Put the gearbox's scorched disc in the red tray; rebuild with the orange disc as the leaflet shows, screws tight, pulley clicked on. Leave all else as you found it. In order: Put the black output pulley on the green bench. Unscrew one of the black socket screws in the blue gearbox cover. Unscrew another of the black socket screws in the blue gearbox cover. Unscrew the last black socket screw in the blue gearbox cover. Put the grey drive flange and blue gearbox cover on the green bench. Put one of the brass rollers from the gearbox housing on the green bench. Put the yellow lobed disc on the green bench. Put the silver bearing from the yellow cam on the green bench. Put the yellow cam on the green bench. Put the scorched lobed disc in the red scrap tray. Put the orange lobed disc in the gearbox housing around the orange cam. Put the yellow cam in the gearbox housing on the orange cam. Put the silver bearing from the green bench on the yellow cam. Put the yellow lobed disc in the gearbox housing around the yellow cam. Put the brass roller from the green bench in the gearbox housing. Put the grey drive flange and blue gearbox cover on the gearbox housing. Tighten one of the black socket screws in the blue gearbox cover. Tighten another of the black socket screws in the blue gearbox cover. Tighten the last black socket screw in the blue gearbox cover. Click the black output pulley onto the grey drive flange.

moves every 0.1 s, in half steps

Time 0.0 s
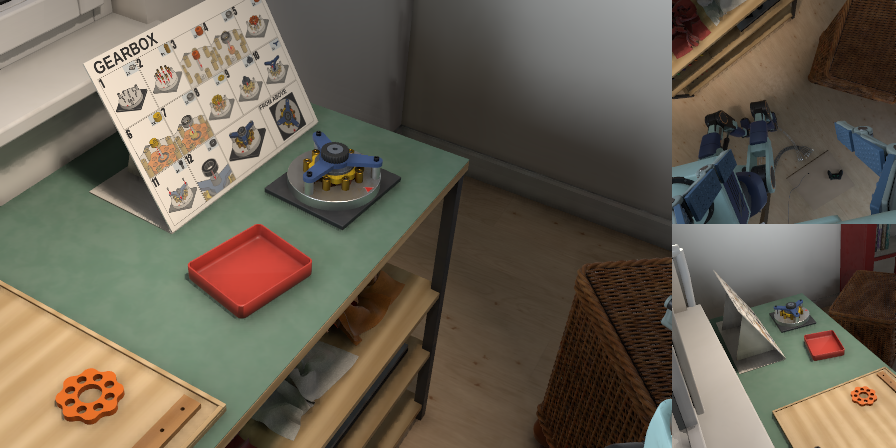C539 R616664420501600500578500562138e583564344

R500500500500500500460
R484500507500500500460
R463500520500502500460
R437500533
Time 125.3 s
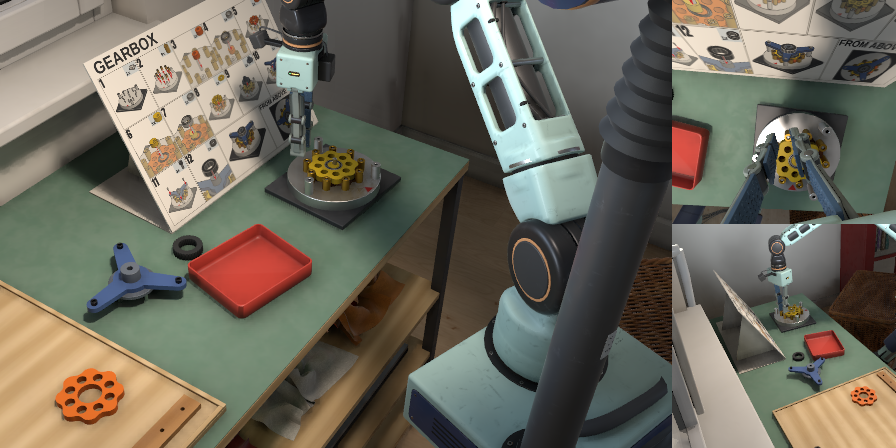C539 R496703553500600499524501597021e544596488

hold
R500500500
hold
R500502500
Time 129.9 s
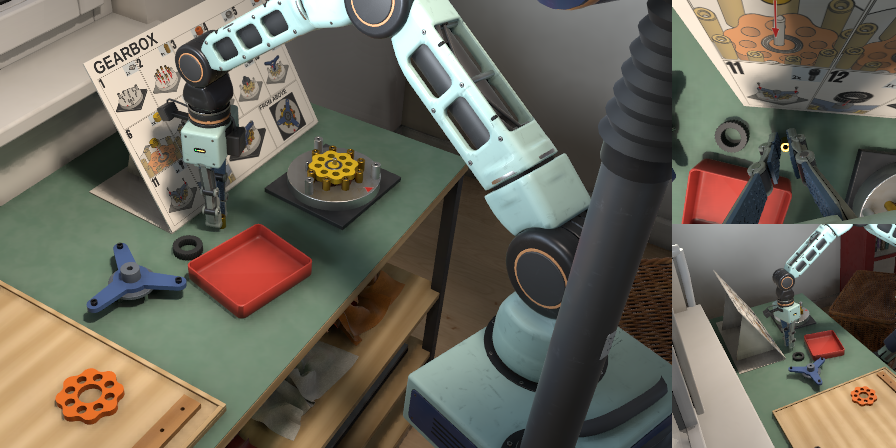C539 R462719523500600500524500597015e523602480

hold
hold
hold
hold
R500486500
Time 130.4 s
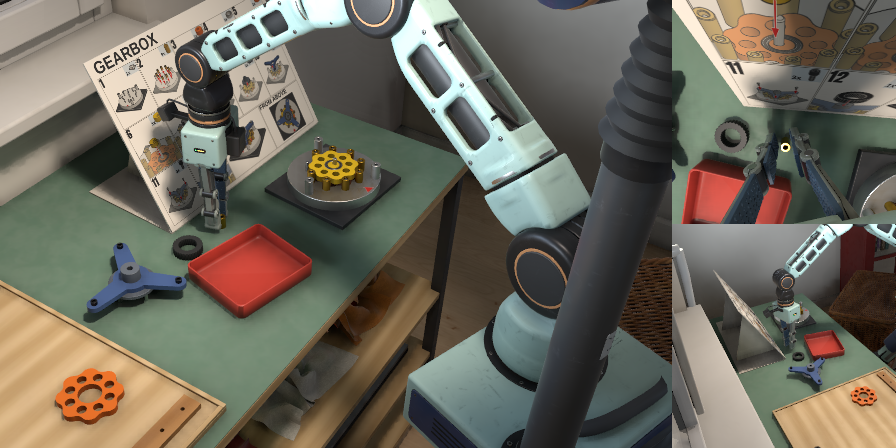C539 R462718523500600500524500597021e523602480

R500470500500504500540
R502456500500518500540
R506446504500536500540
R523432511500554500540
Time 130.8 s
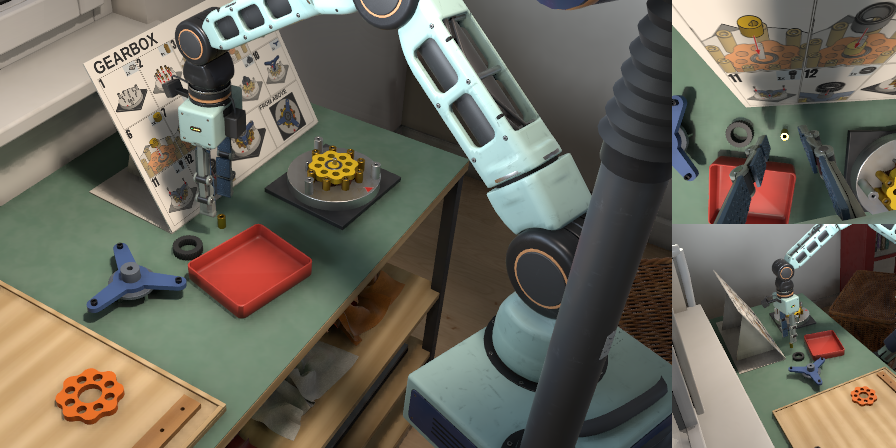C539 R463708524500600500542500591053e525598477

R543426520500566500540
R563446529498570500500
R578474537498570500500
R586492542498570498500
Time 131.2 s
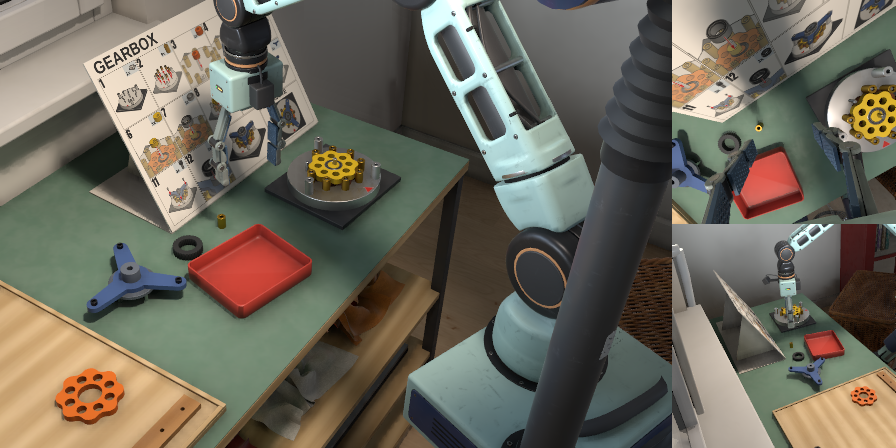C539 R478698531500600500583500556086e532589473

R590498542500570498500
R588502542500570500500
R588500542500570500500
R588506542500570498500
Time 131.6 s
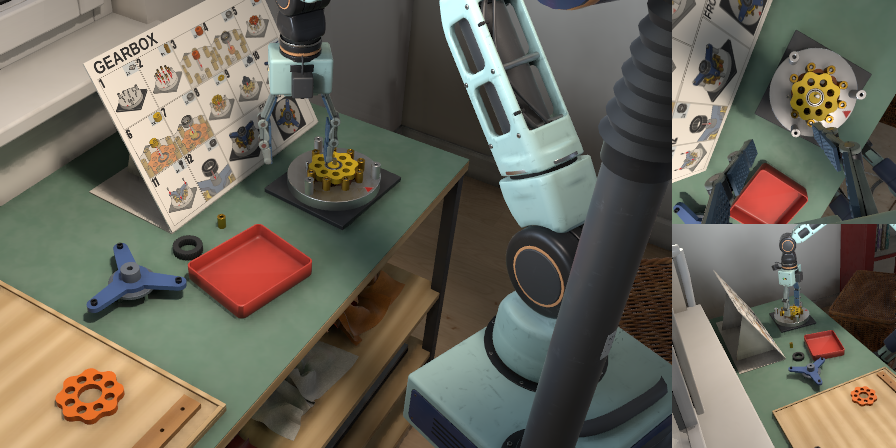C539 R497698540499600500600501505086e538586473

R582514540500568498500
R559526529500556500500
R535534514500540500500
R512524505500520498500
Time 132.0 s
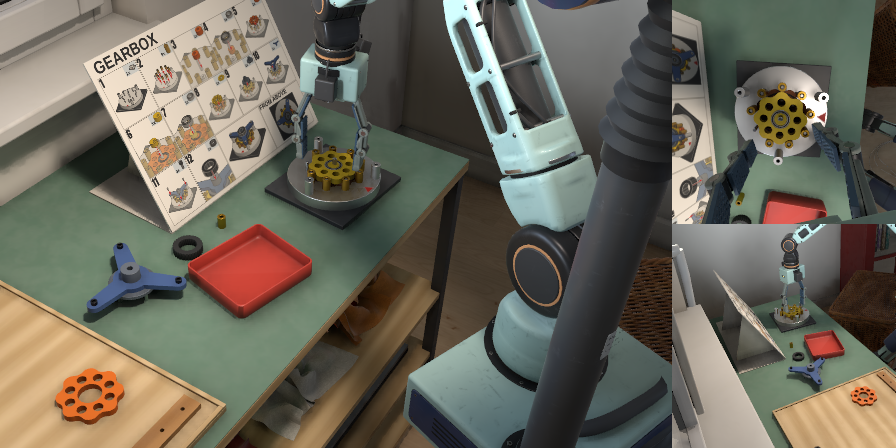C539 R509704545500600500595500468086e539587476

hold
R498500500
hold
hold
R500504500
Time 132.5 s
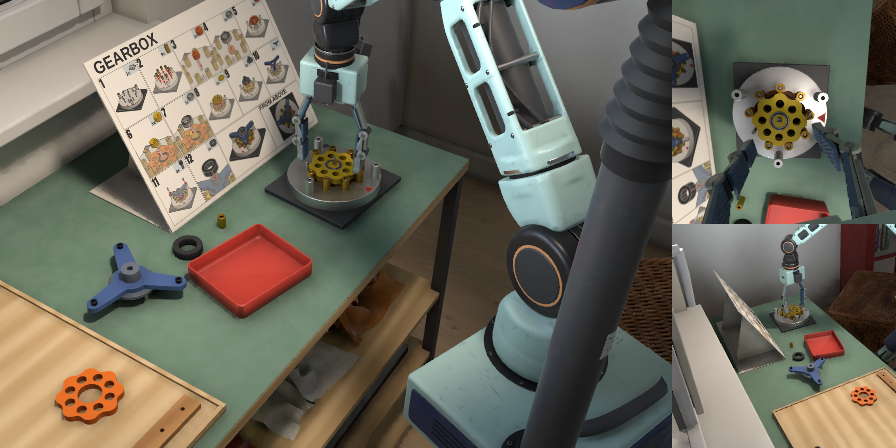C539 R508704545500600500595500467086e539588476

R500510498
R498512498
R498512498
R500512498
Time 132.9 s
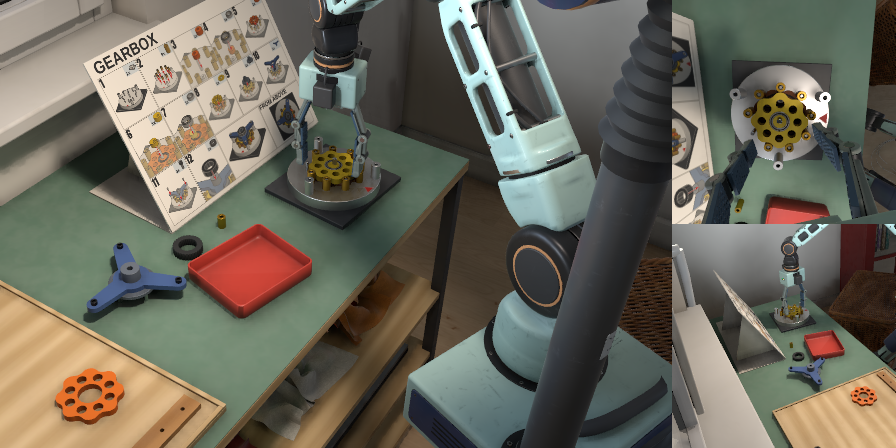C539 R508706545500600500595500468086e538588477

R500512498
R500510498
R500512500
R500512500
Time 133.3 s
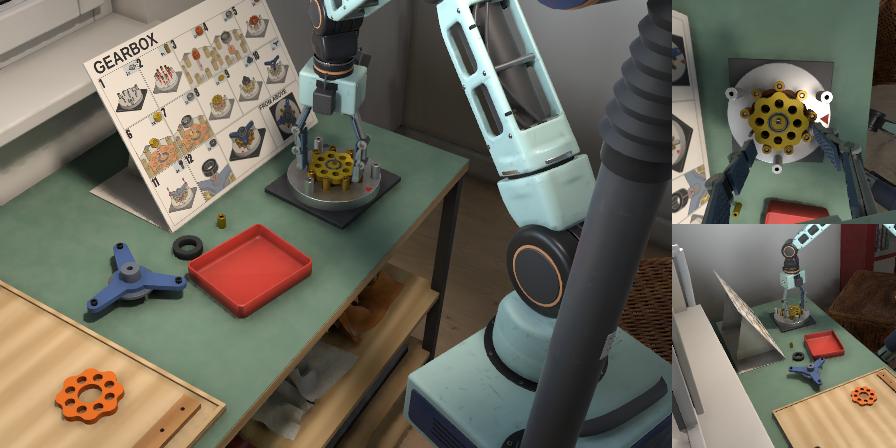C539 R508709545500600500595500468086e538589478

R500508502
R500504502
R500502502
hold
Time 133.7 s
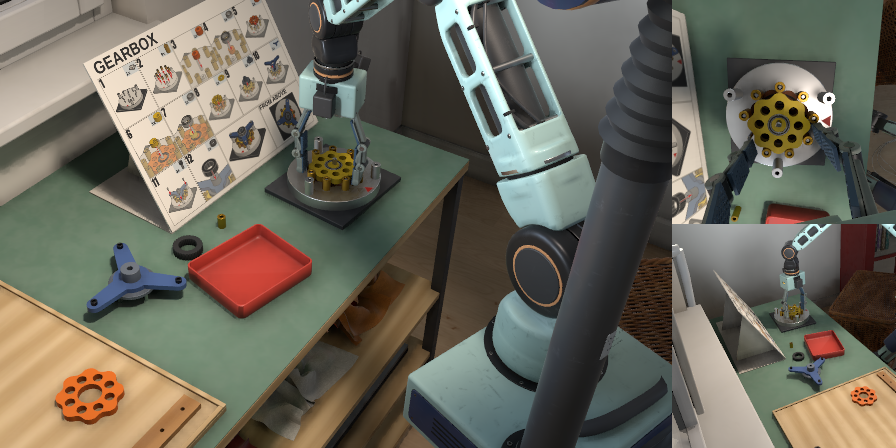C539 R508710545500600500595500468086e537590478

hold
R500500500500500502460
R500500500500500502460
R500500500500500500460
R500500500500500500490
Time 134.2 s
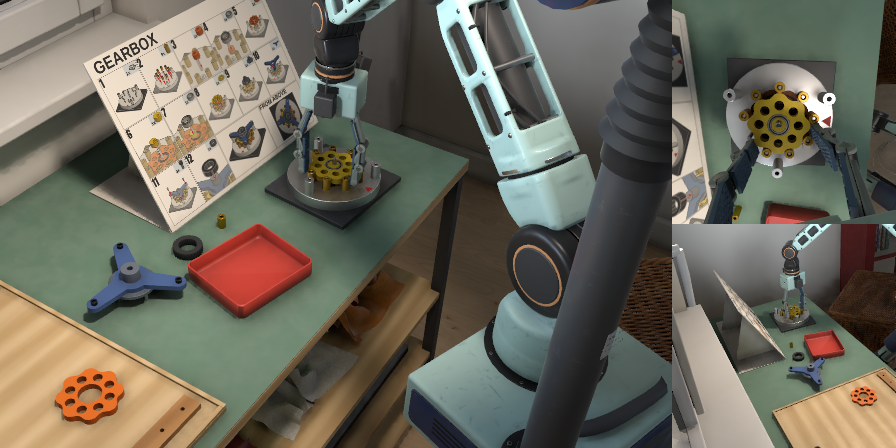C539 R508710545500600500595500468080e538590478

R500500500500500500490
R500500500500500500490
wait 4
R500498500
R500494500
R500490500
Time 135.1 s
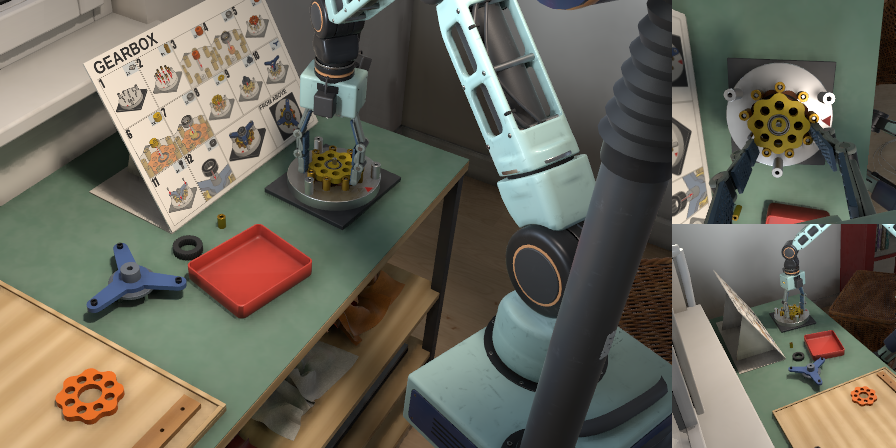C539 R508710545500600500595500468080e538590478

R500488498
R500488498
R500486500
R500478500
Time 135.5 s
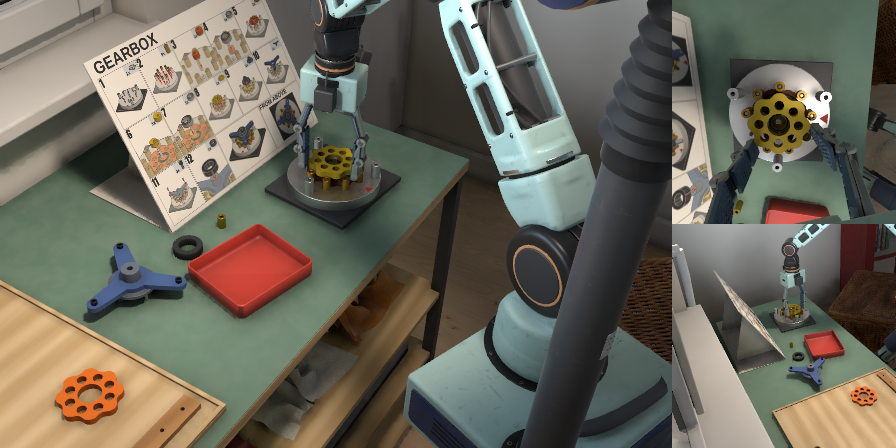C539 R508707545500600500595500468080e538588477

R498472496
R491472478
R480476459
R469486433
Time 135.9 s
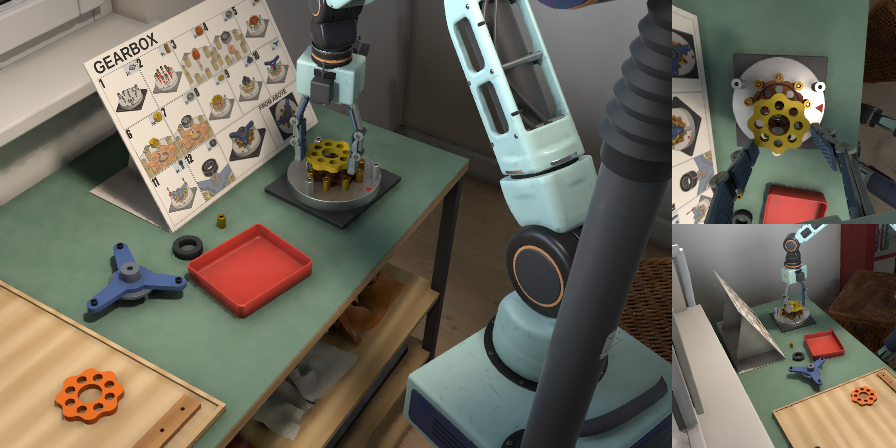C539 R507702542499600500595501467080e539584472

R462494414
R458498406
R458500404
R458502404
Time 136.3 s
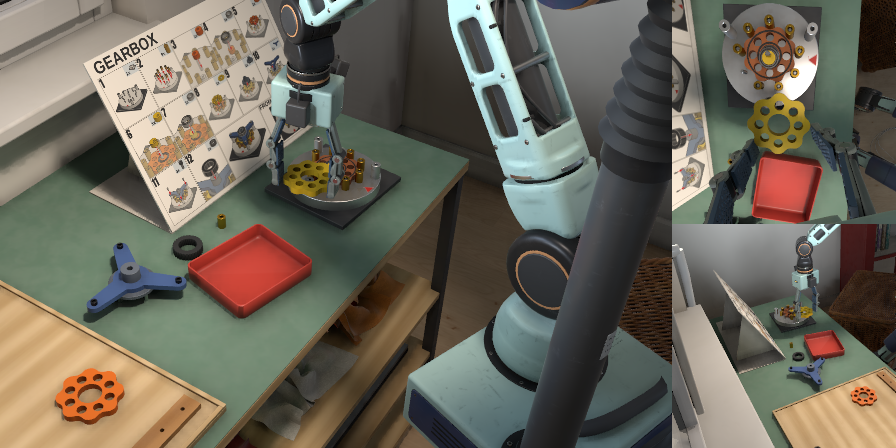C539 R498700523499600501595501468080e538579461

R458500406
R456500404
R458500404498500498500
R458500406
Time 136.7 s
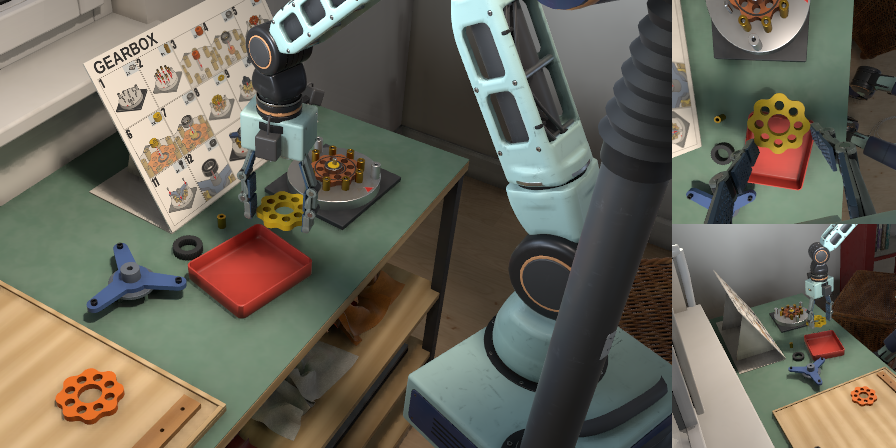C539 R487701499500600501595500468080e537575451

R458500406
R458498404
R458500404
R458500406
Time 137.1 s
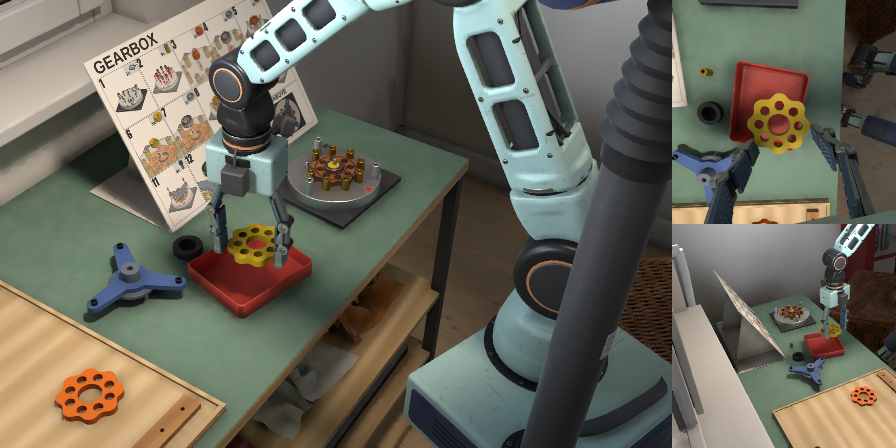C539 R478700478500600500595500467080e535574443

R458502406
R458506406
R458518410
R467546427
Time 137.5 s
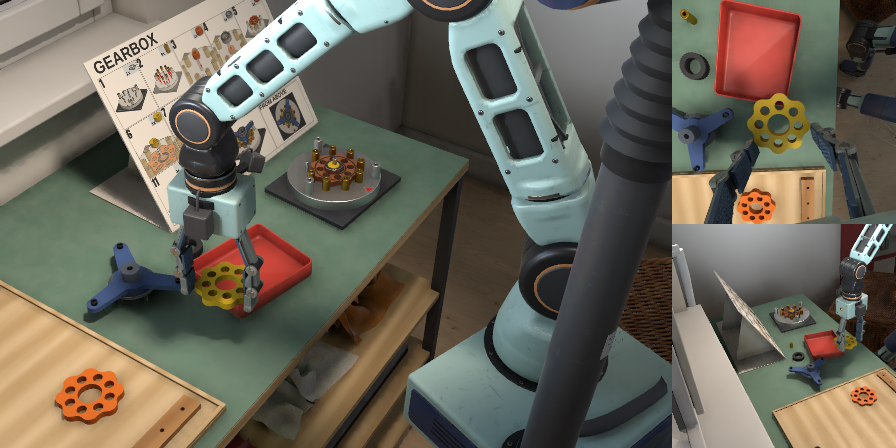C539 R468702458500600500595500468080e531574436

R476572447
R487572471e456528506
R495554488e470522511
R500528498
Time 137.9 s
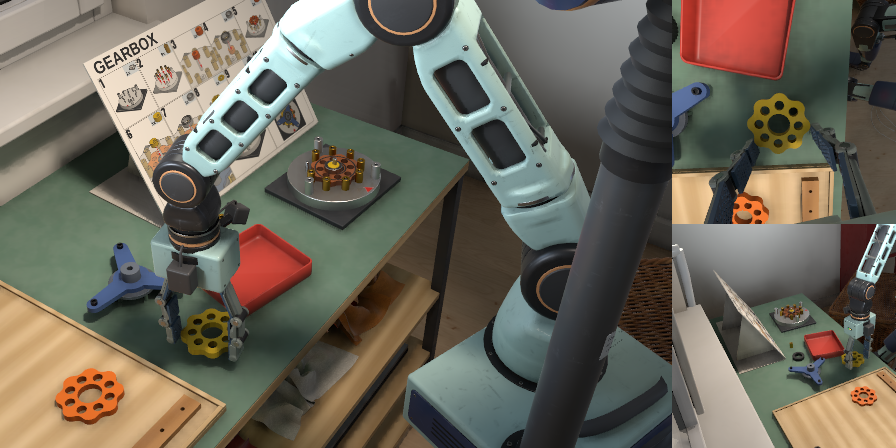C539 R465717450500600500595500468080e521580436

hold
hold
hold
hold
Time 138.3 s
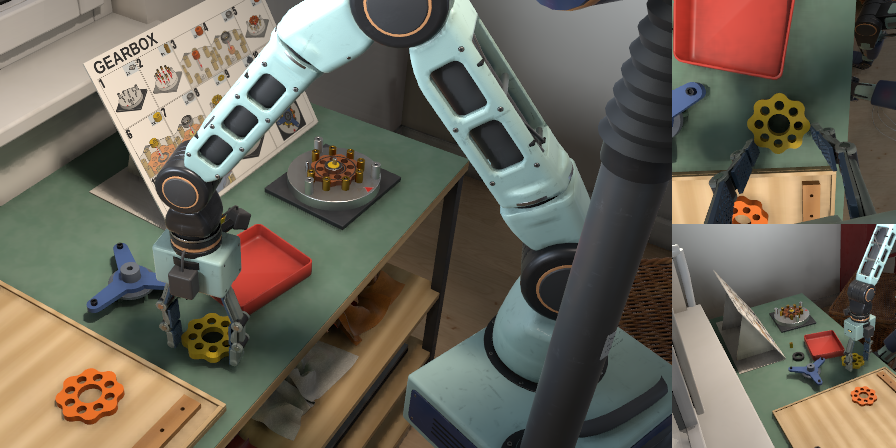C539 R465718450500600500595500468080e521581436

R500510500
R500518500
R498516500
R500510500500500500514
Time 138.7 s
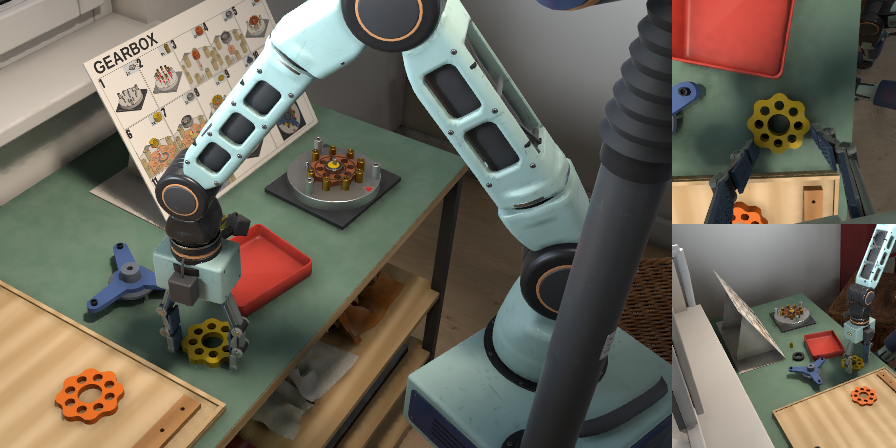C539 R465721450500600500595500468080e519582436

R500504500500500500507
hold
R500500500
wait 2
R500486500
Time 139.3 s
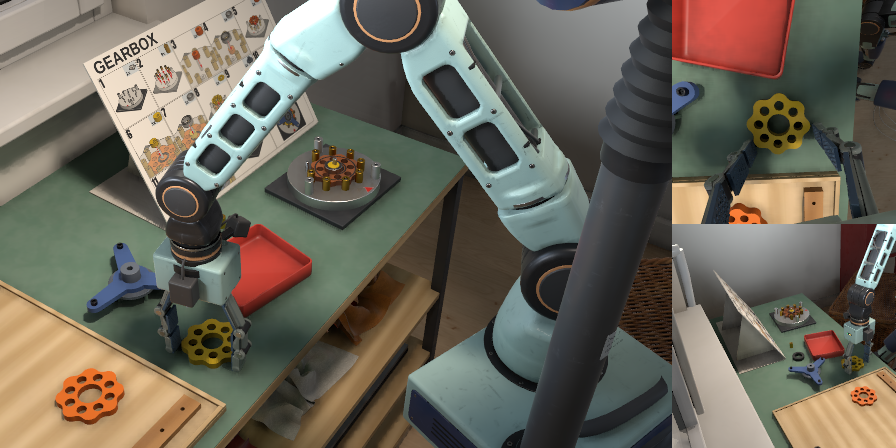C539 R465721450500600500595500468087e519582437

R500470500500500500460
R502454502500500500460
R502442506500498500460
R509426520500496500465
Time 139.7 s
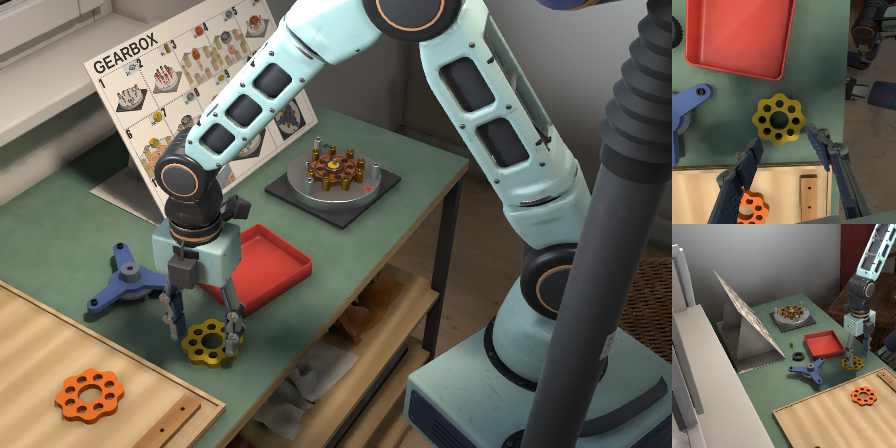C539 R465712451500600500595500468061e525578435

R516418535
R527438559500498500500
R536462580500496500500
R540484592
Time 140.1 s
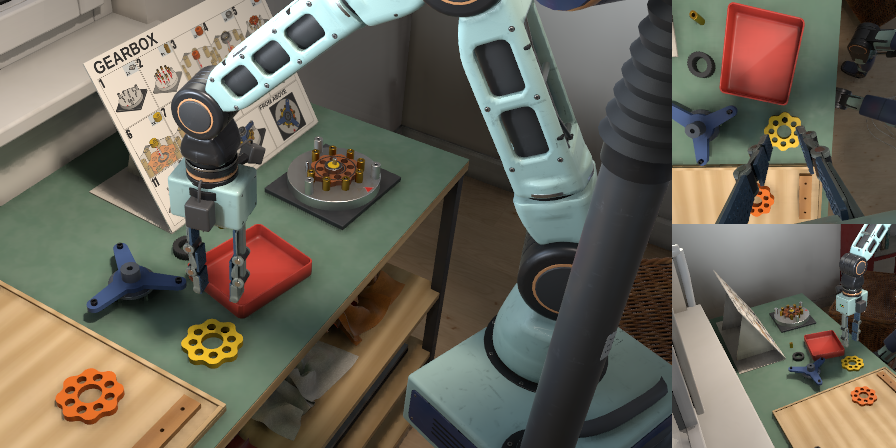C539 R471698463499600500596501471040e536573438

R542496594500498498500
R542500594500496498500
R542500596
R542500596502498500500
